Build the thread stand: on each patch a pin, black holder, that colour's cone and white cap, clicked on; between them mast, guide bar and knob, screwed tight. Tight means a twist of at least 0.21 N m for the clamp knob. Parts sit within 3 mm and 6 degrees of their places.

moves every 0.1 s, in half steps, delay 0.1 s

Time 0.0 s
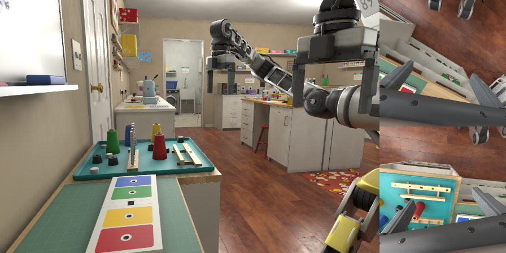C510 R528510468500600500551500414110e579487508 L563513358500600500550500414110e622470318

hold
B500500496
B502500487
B503500474
R500500502 B505500461
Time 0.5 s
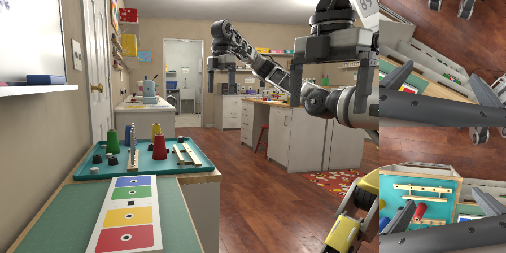C510 R529510471500600500548500412110e580487509 L561513360500600500548500412110e620470319

L500500502 B506500450
B507499440
B508499433
R502500502 L500500502 B509500428
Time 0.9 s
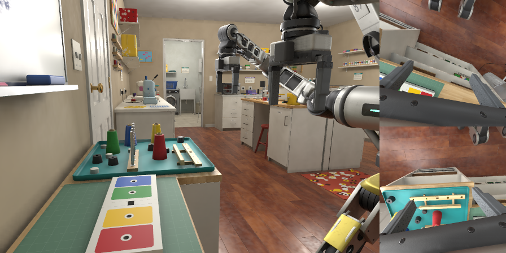C510 R539510489500600500534500406110e594487517 L552513374500600500533500406110e606470323

B509500425
B509499425
L500500502 B509499428
B509500433
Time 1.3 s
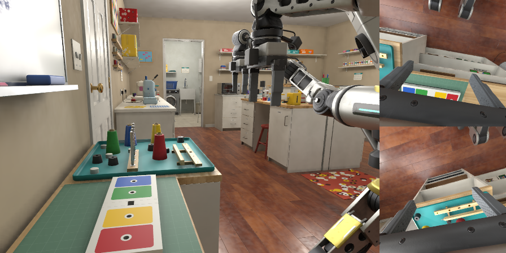C510 R557510510500600500512500401110e616487526 L544513396500600500511500401110e584470334

B508500439
B506499448
B505499459
R498500500 L500500498 B503500471
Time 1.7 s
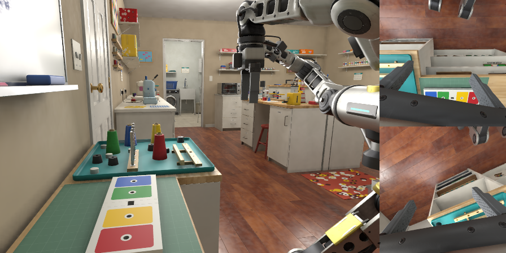C510 R573510524500600500494500400110e636487529 L540513413500600500494500400110e569470346

B502500484
R498500498 L500500496 B503500498
B511500514
B524501530
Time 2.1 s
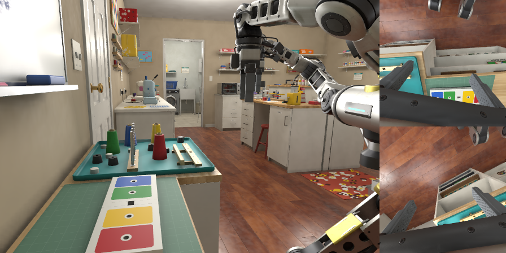C510 R576510526500600500490500400110e641487529 L540513416500600500490500400110e564470350

R494502498 B537502545
L496502498 B547502557
R496500498 B553503565
B556503568
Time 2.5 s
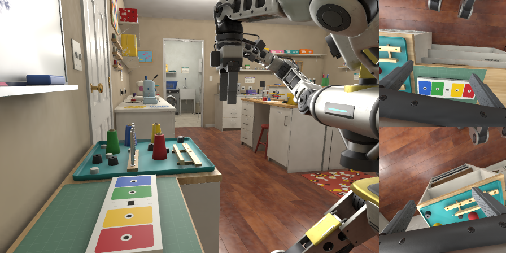C510 R541510516500600500505500400110e611487528 L522513402500600500505500400110e557470341

B555504567
B550503562
B542502553
B532501541
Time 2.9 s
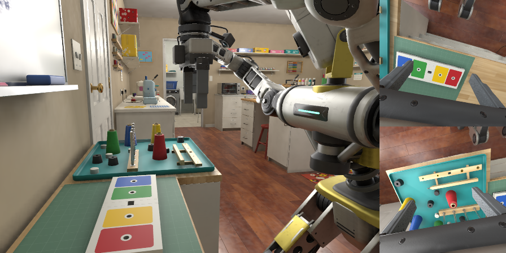C510 R498510494500600500525500403110e563486520 L501513379500600500524500403110e548470326

L502498502 B520501525
R504498502 B508501510
R506498504 L502498504
hold
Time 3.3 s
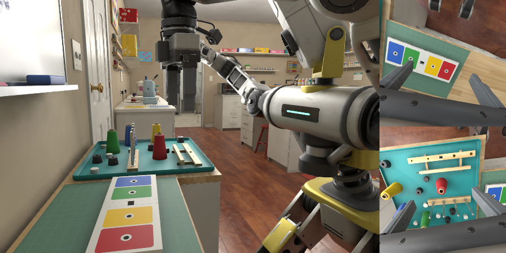C510 R485510485500600500531500405110e544486513 L496513370500600500531500405110e545470319

hold
hold
hold
R510528500500510498460e514510509 L502500496
R522558501500522496460e527522517 L506500490
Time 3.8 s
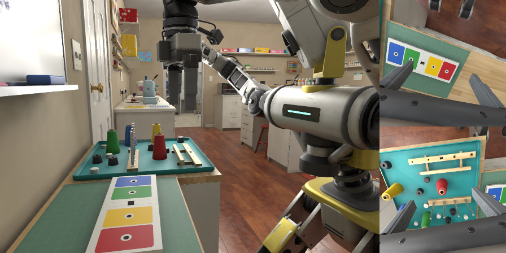C510 R486510486500600500531500405110e544487514 L496513371500600500530500405110e545470320

R532580500500530496460e541518518 L511500483
R536592500500534494460e549510514 L515500475
R540598500500536494469e549510512 L522500465
R540600500498536494500e546506508 L526500459
